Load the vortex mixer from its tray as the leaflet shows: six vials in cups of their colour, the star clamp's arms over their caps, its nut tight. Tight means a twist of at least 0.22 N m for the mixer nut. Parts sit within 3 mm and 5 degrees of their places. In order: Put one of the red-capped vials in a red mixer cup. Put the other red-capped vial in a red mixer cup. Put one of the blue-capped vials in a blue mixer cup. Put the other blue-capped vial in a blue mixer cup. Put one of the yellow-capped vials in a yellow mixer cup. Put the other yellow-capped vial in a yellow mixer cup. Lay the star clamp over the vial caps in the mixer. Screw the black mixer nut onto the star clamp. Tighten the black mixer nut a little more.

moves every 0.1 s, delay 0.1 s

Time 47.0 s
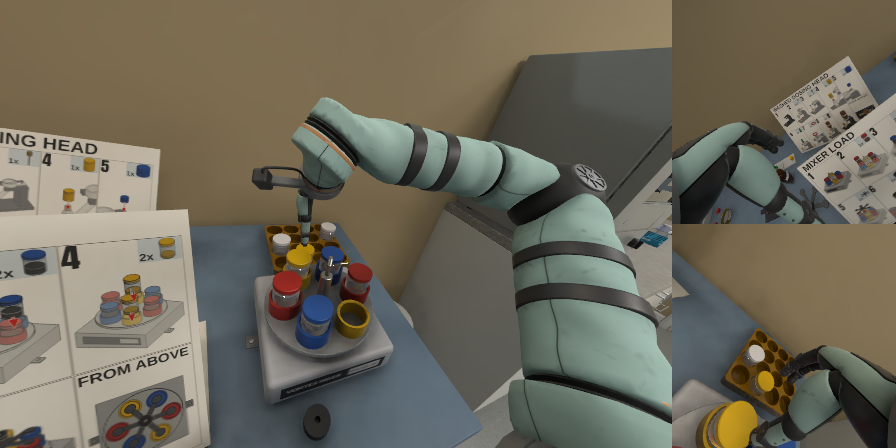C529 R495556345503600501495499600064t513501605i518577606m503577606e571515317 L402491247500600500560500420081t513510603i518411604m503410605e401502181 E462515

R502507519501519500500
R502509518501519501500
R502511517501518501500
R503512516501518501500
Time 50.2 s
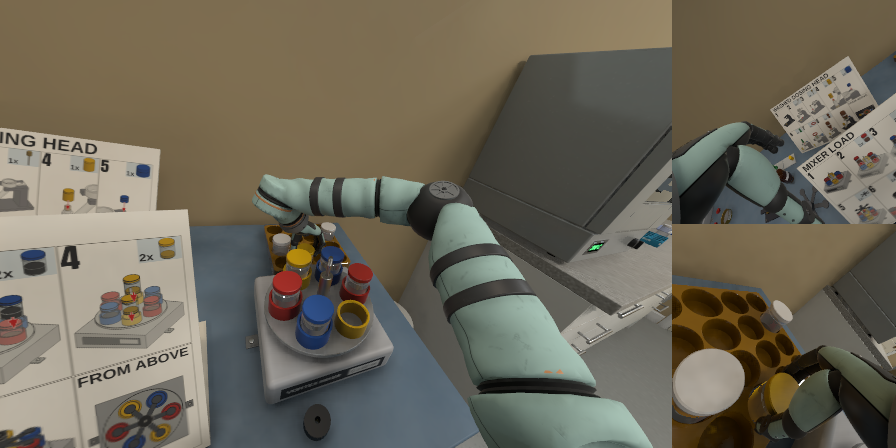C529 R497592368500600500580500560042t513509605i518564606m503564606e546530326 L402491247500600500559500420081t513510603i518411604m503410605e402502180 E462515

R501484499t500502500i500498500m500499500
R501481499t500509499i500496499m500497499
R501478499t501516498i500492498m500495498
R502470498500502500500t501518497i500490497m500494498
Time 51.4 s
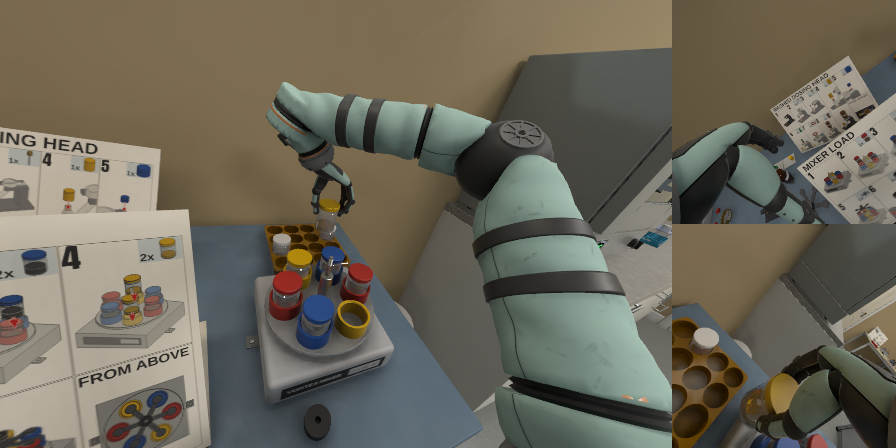C529 R510553358499600501595501533038t513511604i518562605m503562605e557505314 L402491247500600500559500420081t513510603i518411604m503410605e402502180 E462515

R532492457499515499500
R523493452499515499500
R514493448499514499500
R506495447499514499500
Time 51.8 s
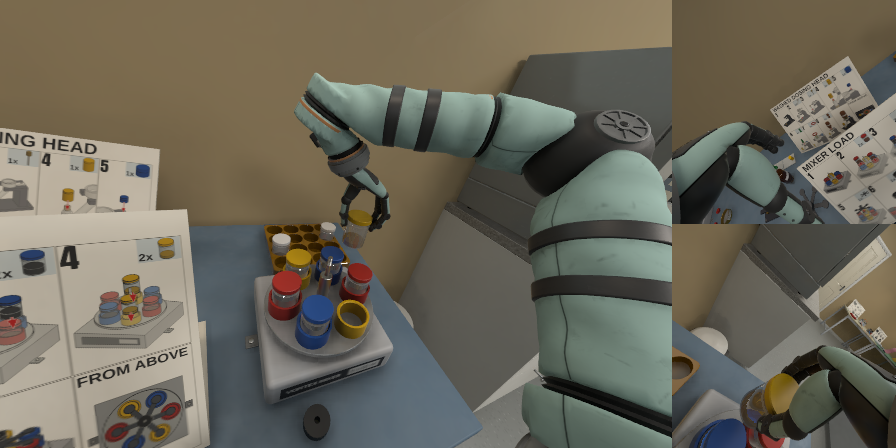C529 R522549336499600501600501509038t512511604i518562605m504562605e568501307 L402491247500600500559500420081t513510603i518411604m503410605e401502181 E462515

R502501448498515499500
R500515455498514499500
R500527465499513499500t502516498m500495499e500520518
R501528480499509500500e499522519
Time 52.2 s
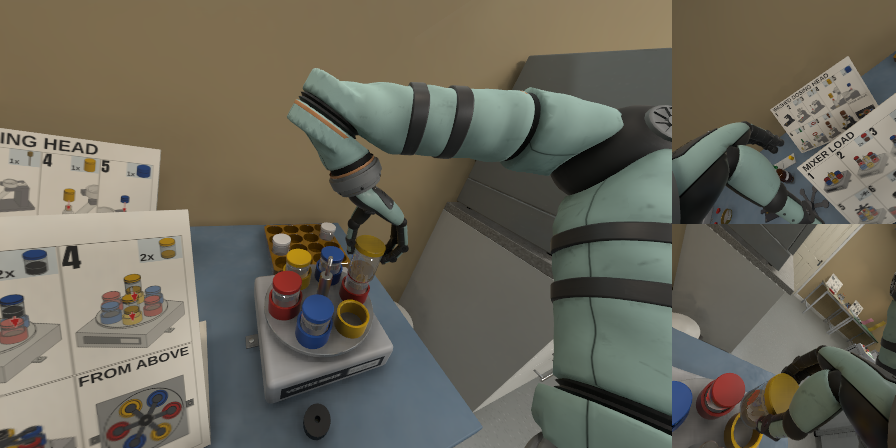C529 R523553318500600501600500491038t512511604i518562605m504562605e570504310 L402491247500600500560500420081t513510603i518411604m503410605e401502181 E462515

R501522492
R501513496
R501503498499501500500t501514498i500492498m500496499
R501499499t501511499i500493499m500497500
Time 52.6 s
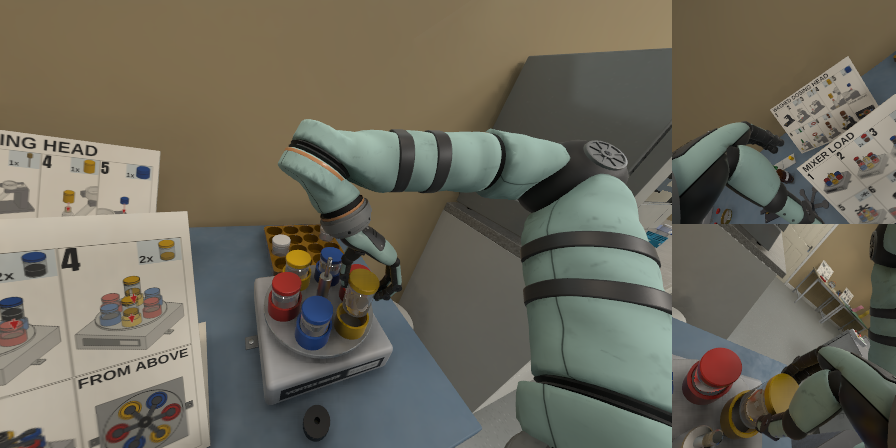C529 R522562315500600500599500485038t513511605i518562605m503562605e570509314 L402492247500600500560500420081t513510603i518411604m503410605e401502180 E462515

hold
hold
R501503499499500501500m501496499
R501507499498500502500
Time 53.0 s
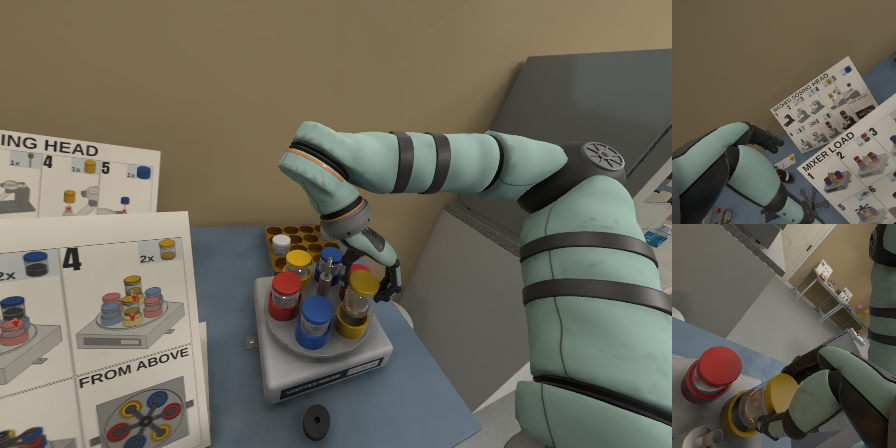C529 R522562315500600500599500485039t513511605i518562606m503562606e570510314 L402492247500600500560500420081t513510603i518411604m503410605e401502181 E462515

R501510499e500505503
R501511499e498504503
R500511499e497506505
R500512499e497506505
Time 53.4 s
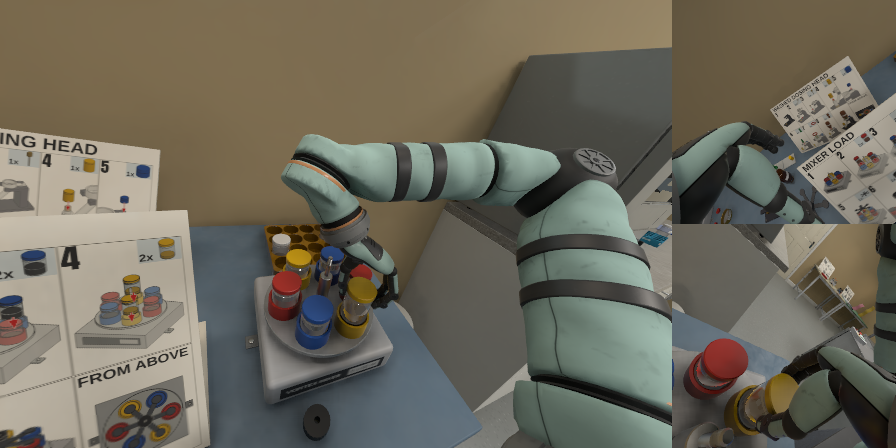C529 R523567314498600498599501485039t513511605i518562606m504562606e571512315 L402491247500600500560500420081t513510603i518411604m503410605e401502181 E462515

R501512499
R501510499
R501505499500500501500
hold
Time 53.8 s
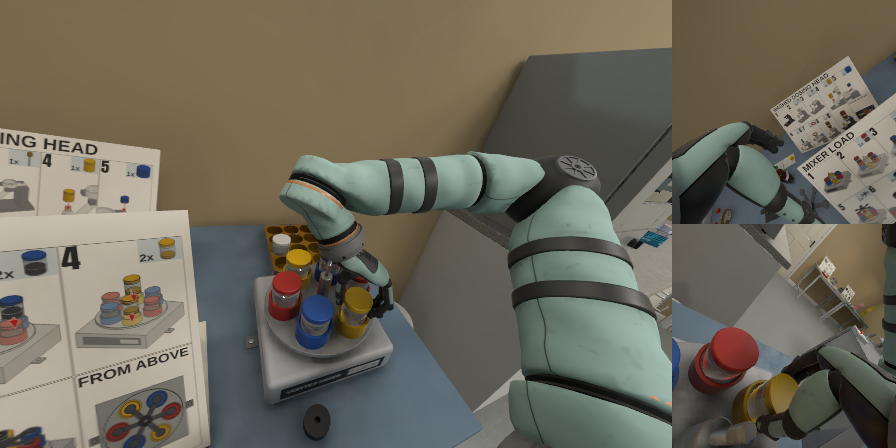C529 R523573314498600498599502485039t513511605i518562606m504562605e570515317 L402491247500600500560500420081t513510603i518411604m503410605e401502180 E462515

hold
Rt500509499i499495499m500497499
R500498500t500503500i500498500m500499500
Rt500499500i500501500m500501500
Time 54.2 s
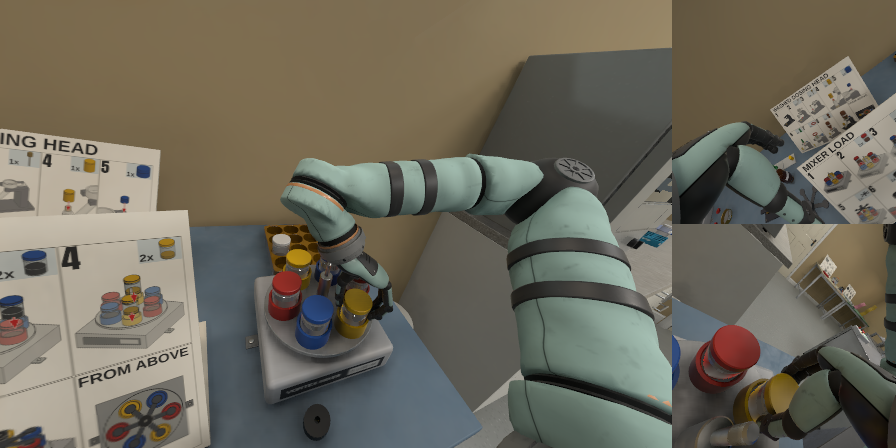C529 R523573314498600498599502485039t513511605i518562605m504562605e570515317 L402491247500600500560500420081t513510603i518411604m503410605e401502181 E462515

R501497499t500499500i500501500m500501500
R501490499500502500500t500498500i500502500m500502500
R501482499500506500500t500498500i500502500m500503500
R501477498500511500500t500495500i500507500m500507500
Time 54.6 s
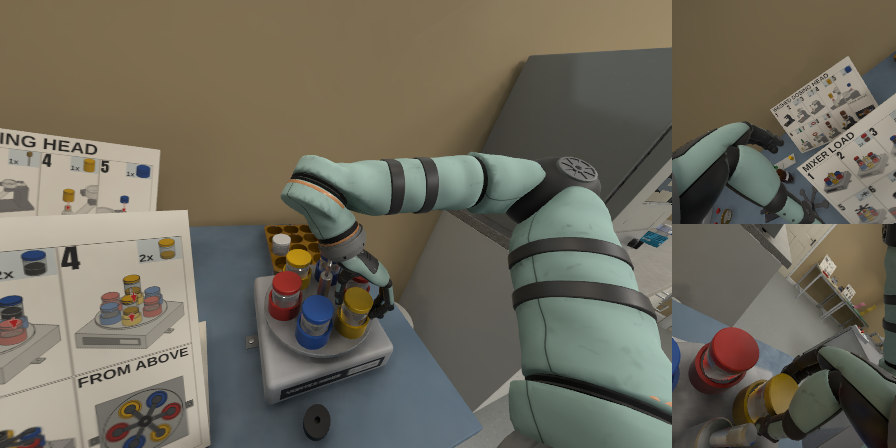C529 R523569314498600498598502481045t513508605i518565606m504565606e571513316 L402491247500600500560500420081t513510603i518411604m503410605e401502181 E462515

R502476497500515500500t500493500i500510500m500510500
R504476496500516500500t500495500
R506478493500516500500t500499500
R509481489500517500500t500502500
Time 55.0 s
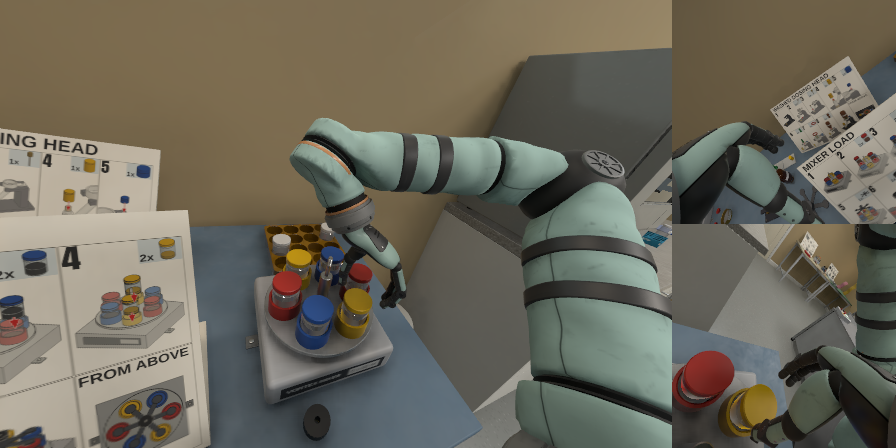C529 R524560313497600499592502461059t513502605i518574606m504574606e574511313 L402491247500600500560500420081t513510603i518411604m503410605e401502181 E462515

R511483486500517499500i499500500
R513485484500516499500
R514488483500516500500
R514491483499517500500
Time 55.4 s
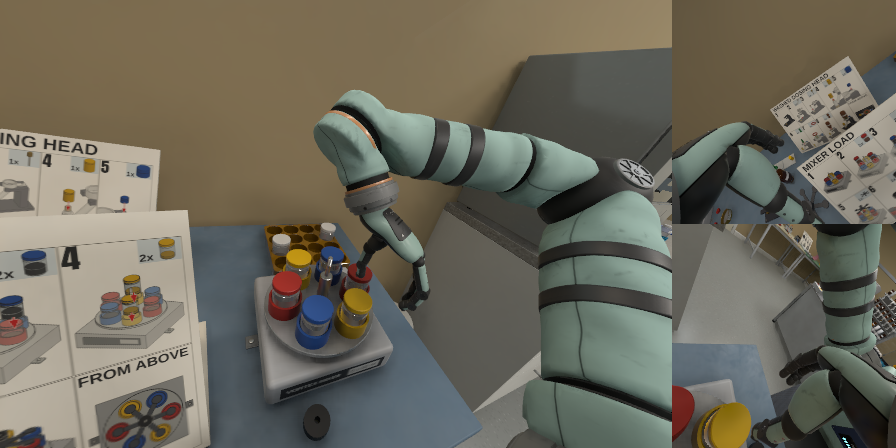C529 R529553306497600500578503437058t513504605i517575606m504575606e582513312 L402491247500600500559500420081t513510603i518411604m503410605e401502181 E462515

R514493482499517500500
R513494483500515500500
R512495486499512499500
R507497491499507499500
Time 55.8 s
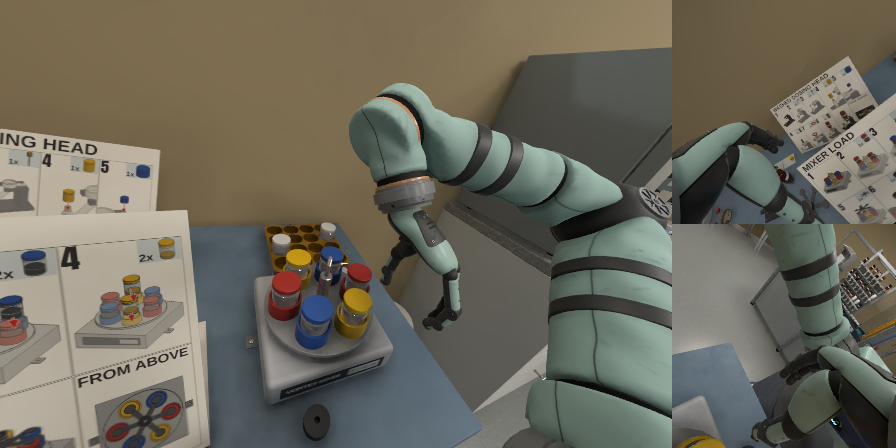C529 R535550300497600500561502421058t513504605i517574606m504575606e589519310 L402491247500600500559500420081t513510603i518411604m503410605e401502181 E462515

hold
hold
hold
R501498499 L501498498
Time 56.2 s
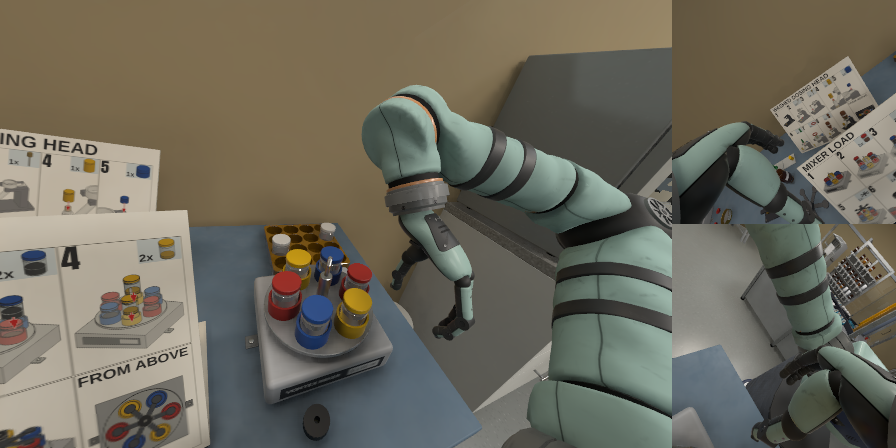C529 R535550299498600500560501420058t513504605i517574606m504575606e590519310 L402491247500600500560500420081t513510603i518411604m503410605e401502181 E462515

R501494498e499498501 L502494497e502495498
R501488497501500501500e500493501 L503487496e505486494
R502482497e500485499 L503481496501500501500e506479492
R502477497e500479498 L503476496e507475492
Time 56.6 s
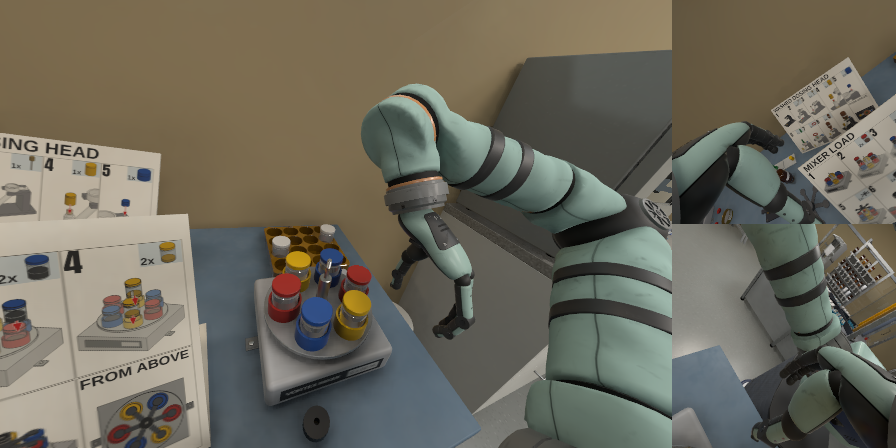C528 R534551301497600501560503420058t513504605i517574606m504575606e589521312 L401492248500600500560501420081t513510603i518411604m503410605e402502180 E462515

R502473498e498477498 L502473497e508473495
R501475499e499476497 L500474498e507474497
R500479500e499477497 L499478500e505477497
R499480500e499478497 L500480500e504478497
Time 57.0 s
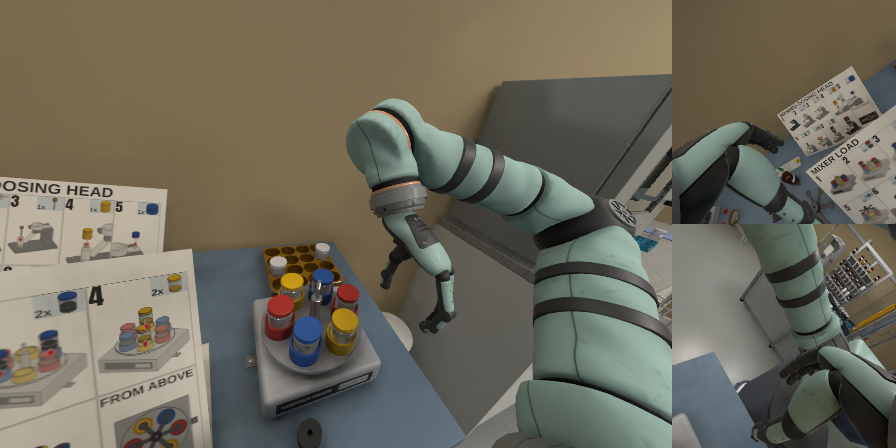C526 R529552306497600501561502420058t513504605i517574606m504575606e584522317 L397493252499600501560501420081t513510603i518411604m503410605e402501183 E462515

R500479500e499478497 L500480499e504478497
R501480499e500478497 L501481499e503479497
R501480499e500477497 L501480499e503479497
R500478499e499476497 L500478499e504477498
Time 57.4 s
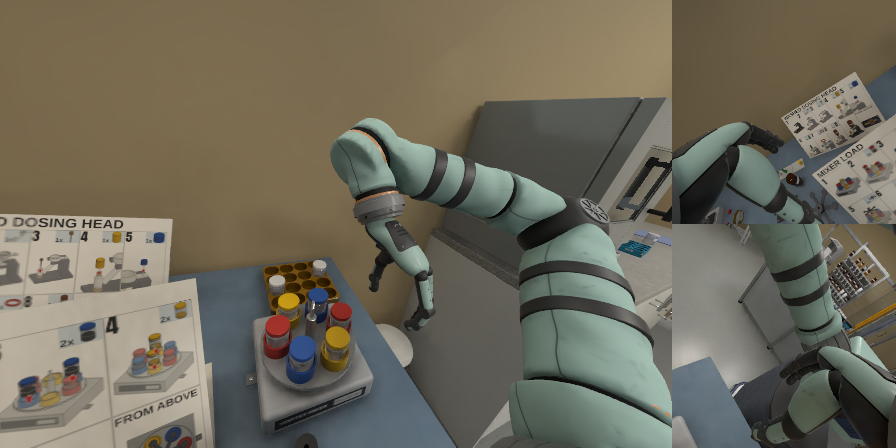C523 R525555312497600500561502421058t513504605i517574606m504575606e579523321 L393496257499600501561501421081t513510603i518411604m503410605e400502186 E462515

R500478499e498476497 L500478499e504477498
R500479500e499477497 L500479500e504478499
R500479500e498477497 L500479500e504478500
R500480500e498478497 L499481500e503479499
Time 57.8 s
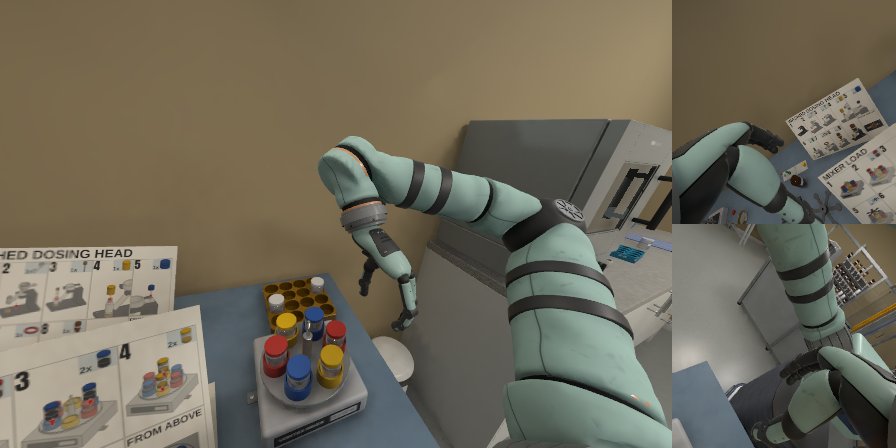C521 R520557318497600500561502421058t513504605i517574606m504575606e575524325 L389498263500600500561501421081t513510603i518411604m503410605e398503190 E462515

R500480500e498478497 L499481500500500500500e503480500
R499481499500500500500e498479497 L500481500e503480501
R500484499e498481499 L499485500e501482499
R500490500e499487500 L499491500500500500500e499487498
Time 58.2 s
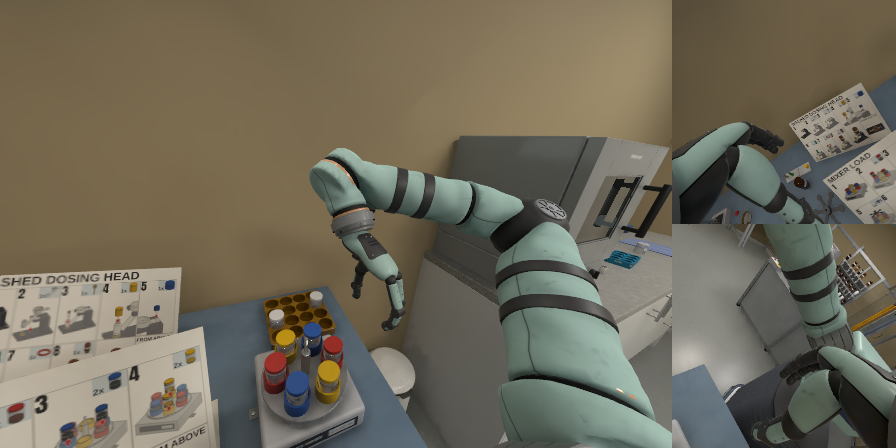C520 R516560322497600500561502421058t513504605i517574606m504575606e571525329 L385500267500600500561500421081t513510603i518411604m503410605e396505193 E462515

R500496500 L500497500
R500499500500500500500 L500499500
L500498500
hold
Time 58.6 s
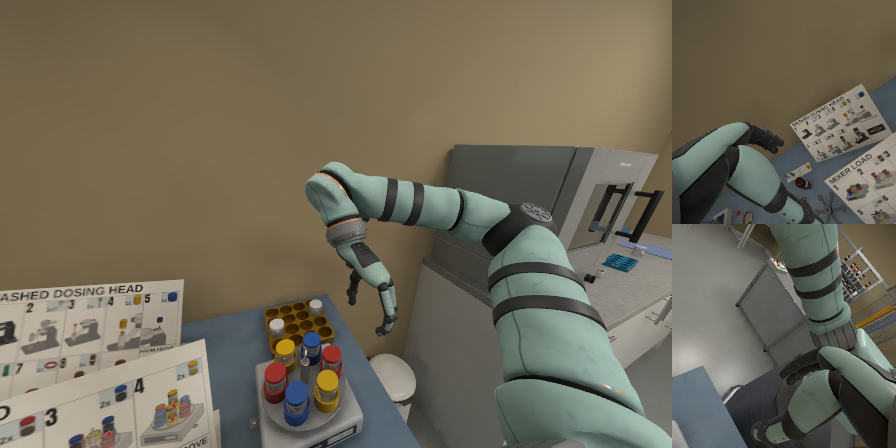C519 R515562324497600500561502421058t513504605i517574606m504575606e570528330 L383503269500600500561500421081t513510603i518411604m503410605e395507194 E462515

hold
E503501
E520510
E549525
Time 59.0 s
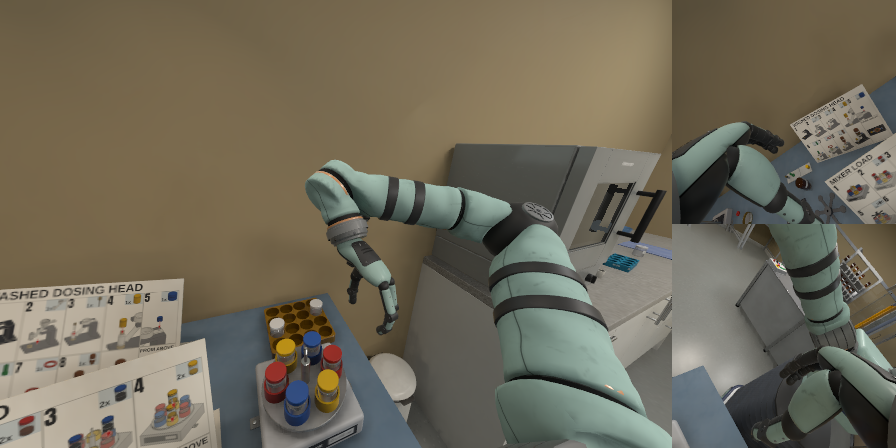C520 R517561324497600500560502420058t513504605i517574606m504575606e572527328 L384503271500600500559500420081t513510603i518411604m503410605e394507196 E463516

E583543
E611558
E627566
E628567
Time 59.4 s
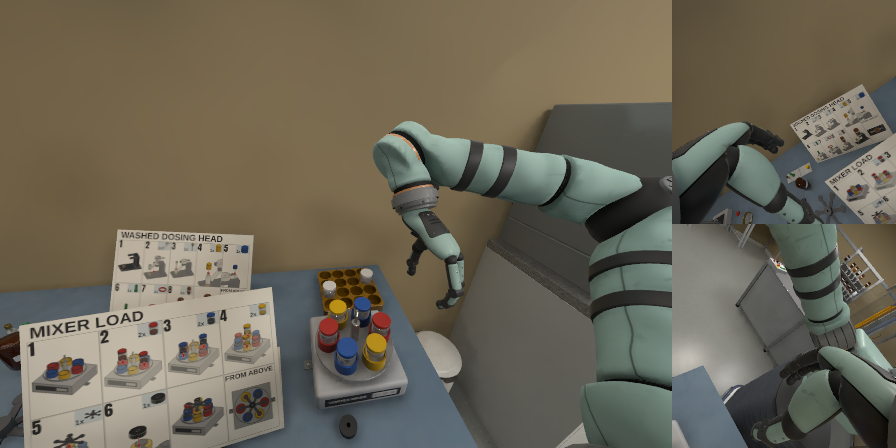C533 R555556309498600501522502402058t513504605i517574606m504575606e607522291 L412497315500600500522500402081t513510603i518411604m503410605e390502243 E487528

E615560
E587545
E552527
hold
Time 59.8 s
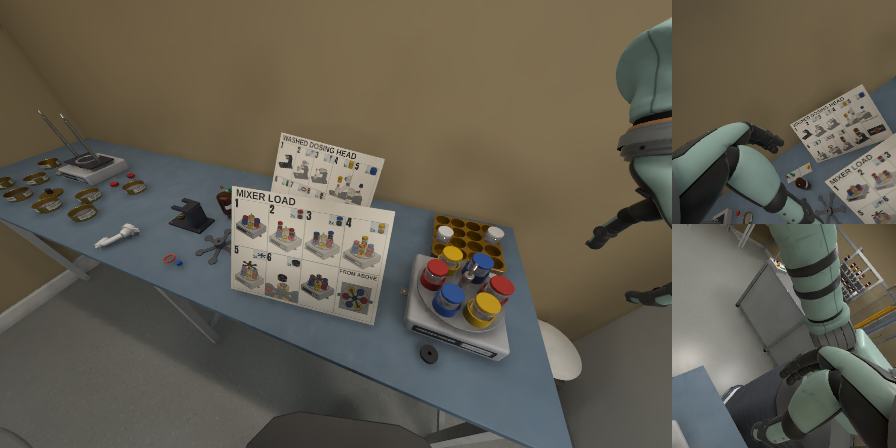C545 R582552283498600502482502402058t513504605i517574606m504575606e623518246 L453493344500600500482500402081t513510603i518411604m503410605e405497286 E510540

hold
hold
hold
hold
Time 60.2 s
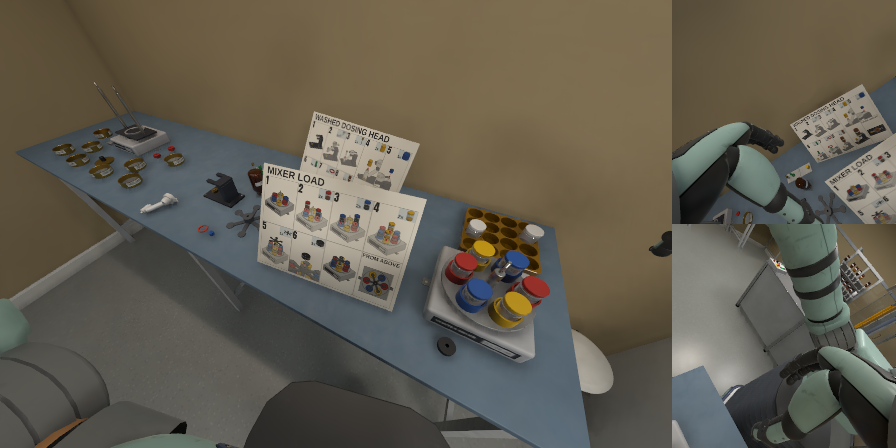C547 R585551278498600502477502403058t513504605i517574606m504575606e623517240 L459493347500600500477500403081t513510603i518411604m503410605e408497291 E513542

hold
L494507504t500497501i500503501m500503500
L488518510t500492501i500509501m500509500
L482528516t500488501i500511501m500512500
L478536520t500489500i500511500m500511500
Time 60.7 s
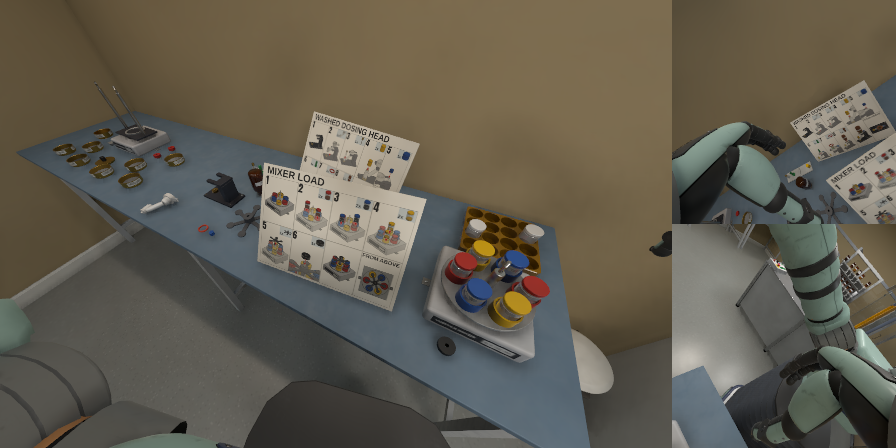C547 R585551279498600502477502403058t513504605i517574606m504575606e623517240 L453502353500600500477500403067t513501605i518421606m504421605e403502292 E513542

L477540522t500490501i500505501m500502500
L477541522t500499500i500500499m500501500
L478541521t500495500i500502500m500502500
L479542520t501483498i500511499m500508499
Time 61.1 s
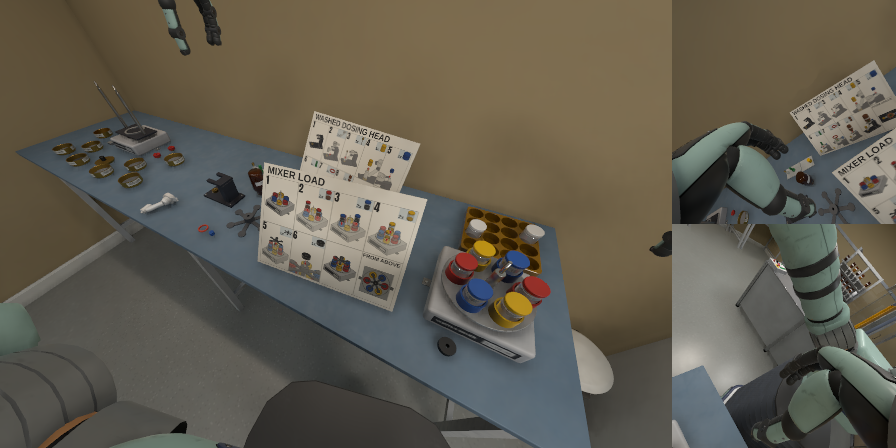C547 R585551278498600502477502403058t513504605i517574606m504575606e623517239 L444522363500600500477500403056t513494605i518426605m504424605e395512292 E514542

L480543520t500501500i500501500m500501500
L480543519m500500501
L481543519t499509500m500498500
L481544518
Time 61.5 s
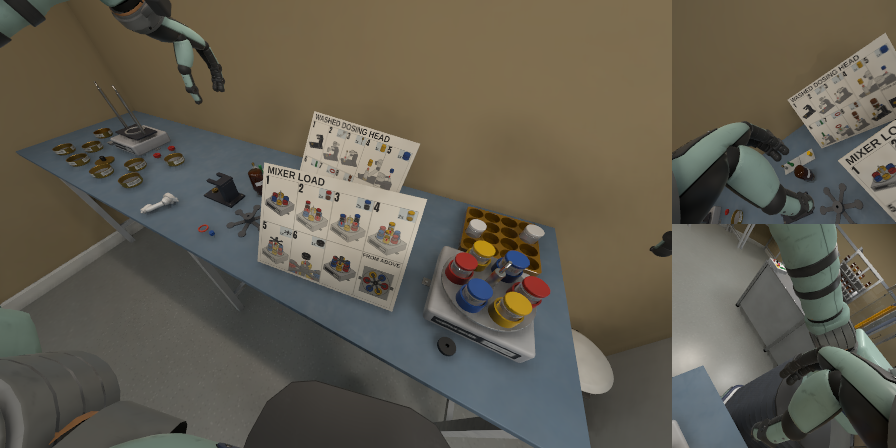C547 R585551278498600502477502403058t513504605i517574606m504575606e623517240 L436539371500600500476500403056t513495605i518426605m504425606e389520292 E513542

L482544517
L483544516
L484545516
L485545515e499512505
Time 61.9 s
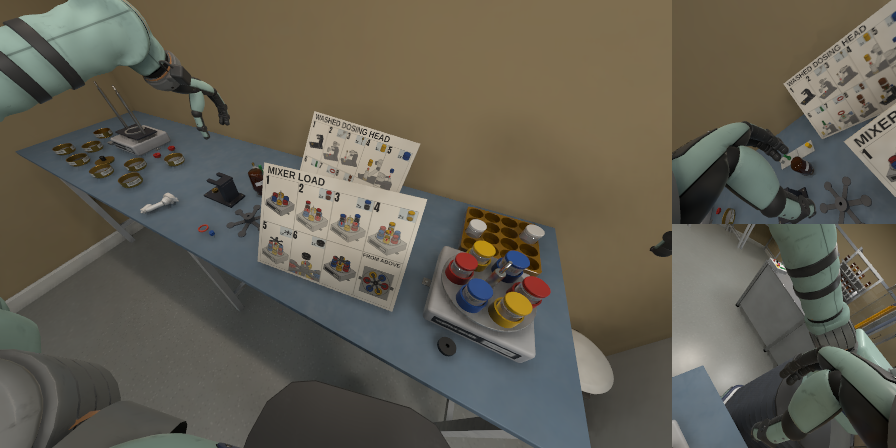C547 R585551278498600502477502403058t513504605i517574606m504575606e623517239 L428562380500600500477500403058t512496605i518426605m504425605e387527293 E513542

L486545513e500512506
L487545512500499500500e501514507
L488546512
L488546511
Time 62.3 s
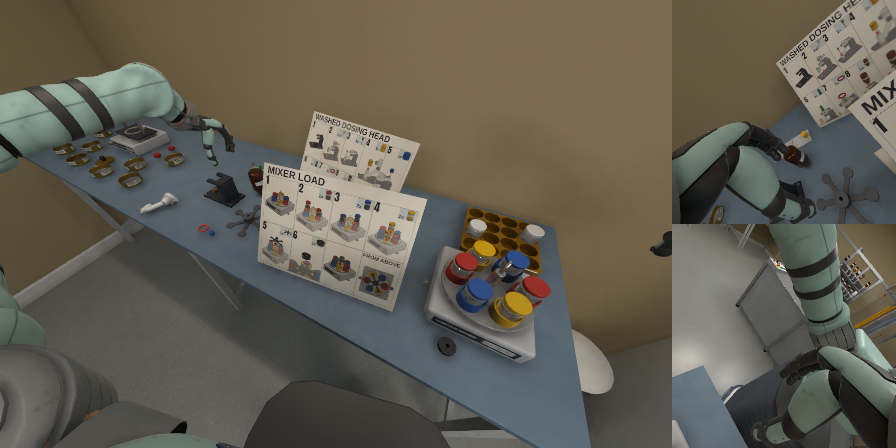C547 R585551278498600502477502403058t513504605i517574606m504575606e623517239 L423580385500600499477499403058t512496605i518426605m504425605e387533295 E513542

L490547510
L491547508
L492547507
L493546506
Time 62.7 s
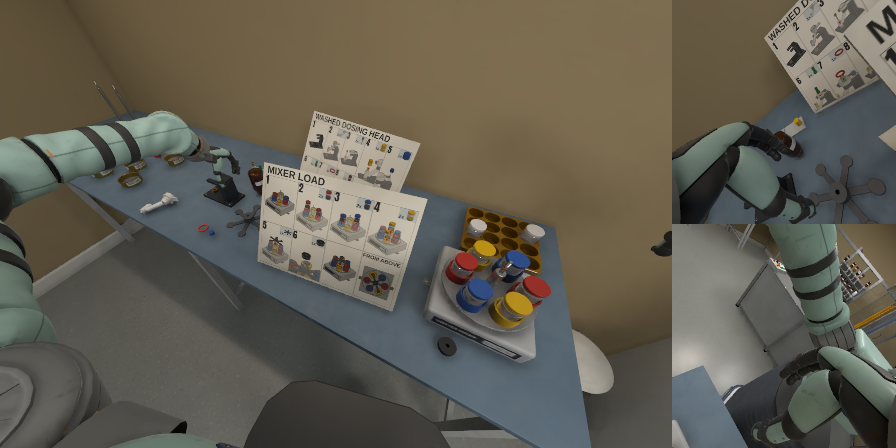C547 R585551278498600502477502403058t513504605i517574606m504575606e623517239 L418602389500600499477499403058t512496605i518426605m504425605e388542299 E514542

L495547505
L496547504e510523511
L497546503
L498543502
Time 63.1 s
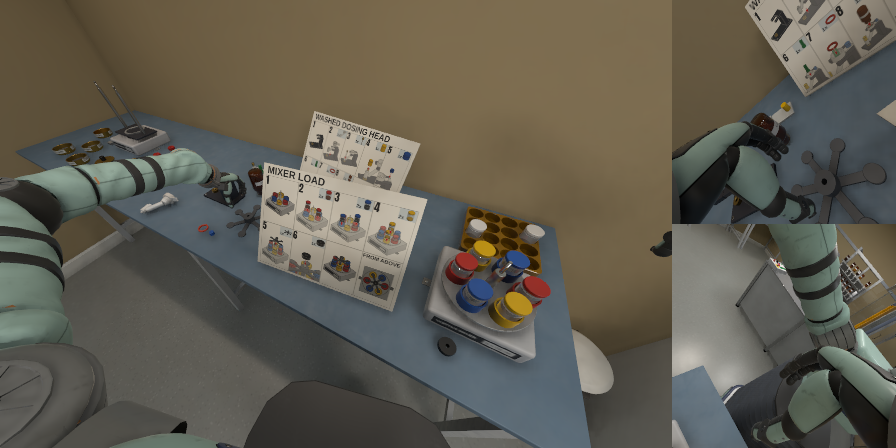C547 R585551278498600502477502403058t513504605i517574606m504575606e624517239 L416626392500600499477499403058t512496605i518426605m504425605e392553303 E513542

L499535500
L501524499
L501511499
hold
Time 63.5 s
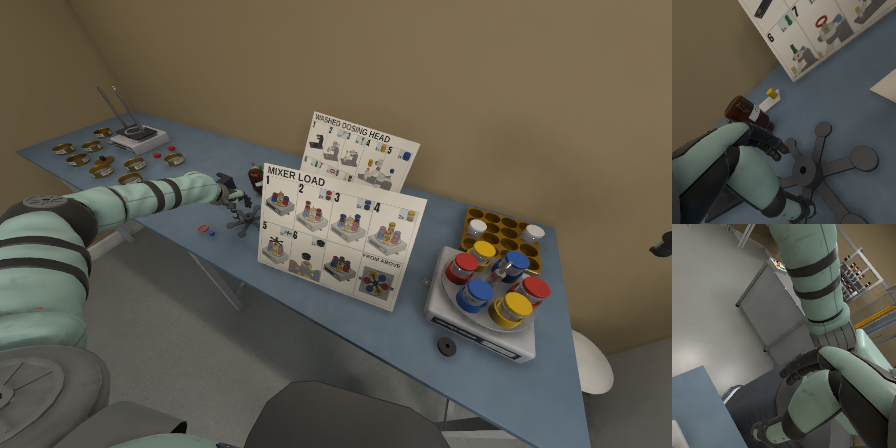C547 R585551278498600502477502403058t513504605i517574606m504575606e624517239 L416636392500600499477499403058t512496605i518426605m504425605e395560305 E514542

L501498499
hold
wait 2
L501497498
L501496498
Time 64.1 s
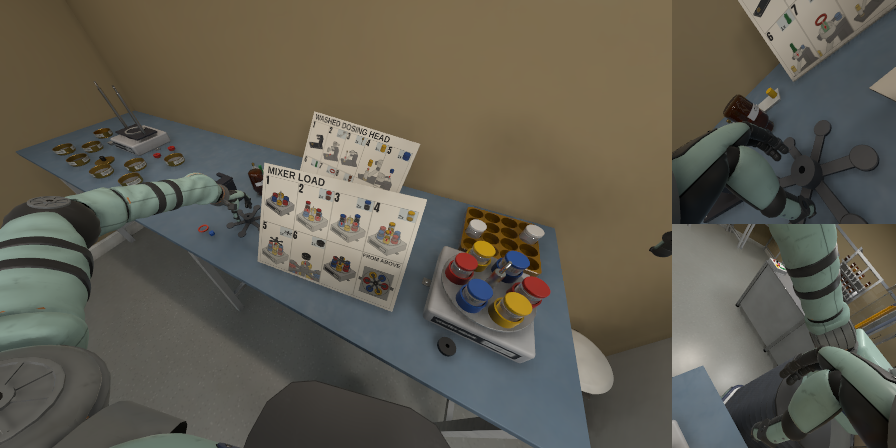C547 R585551278498600502477502403058t513504605i517574606m504575606e623517239 L416635392500600500477500403058t512496605i518426605m504425605e395560305 E513542

hold
hold
hold
L502501502t500495500i500505500m500505500
L504505504
